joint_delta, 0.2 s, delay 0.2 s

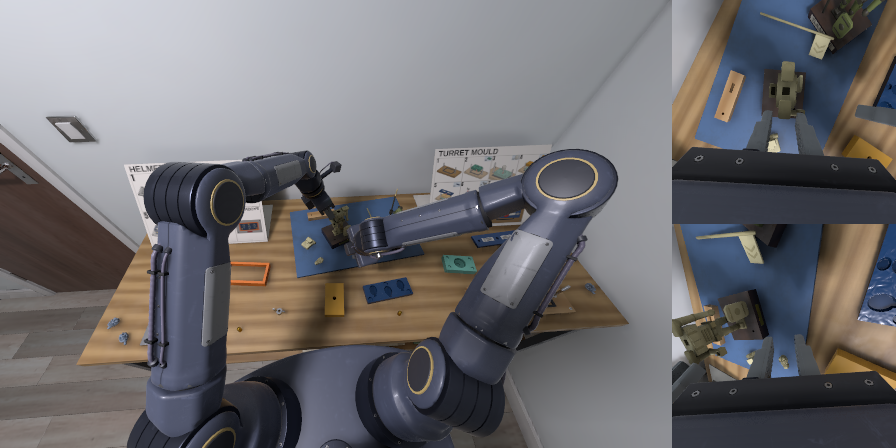R joints 25 38 45 127 84 -42 -11, 440 -131 113, 42 8 -90, -89 -17 -43, 26. L joints -32 55 -13 72 10 49 127, 567 -69 163, 11 -32 -94, -94 -33 1, 29. Torso joints 536. Base. Camera 49 -13 744, 62 -10 -78, -15 -99 0

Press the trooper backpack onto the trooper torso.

L515451492599518410503515 B500500500
